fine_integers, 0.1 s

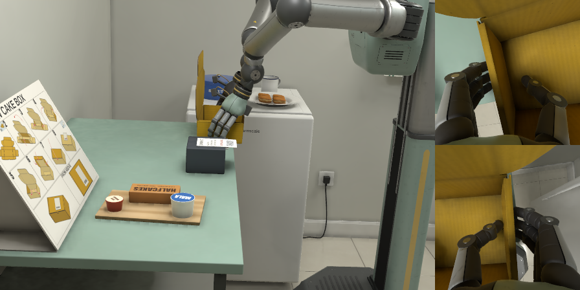R 578 -109 30, 43 -7 -90, -8 -100 4, 14, tips 0 -16 142, 23 17 145, 0 16 145, -23 15 145. L 581 107 26, 41 1 -91, -35 -92 -16, 51, tips 0 34 144, 23 -34 147, 0 -34 146, -23 -35 147. Base. Camera 637 1938 559, -2 -95 -30, -100 1 4
57848,-10870,3044,30068,-1051,6928,1423,0,-1613,14231,2303,1666,14543,0,1581,14518,-2303,1526,14512,58078,10712,2607,-29329,5856,-6225,5099,0,3427,14386,2303,-3423,14677,0,-3442,14646,-2303,-3466,14697,0,0,0

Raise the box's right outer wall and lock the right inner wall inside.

57955,-10813,2950,30080,-1045,6906,1841,0,-1685,14442,2303,1467,14639,0,1844,14603,-2303,1788,14613,58084,10879,1093,-29031,5795,-6102,6691,0,5018,14683,2303,-3496,14655,0,-3453,14639,-2303,-3477,14690,4,0,3
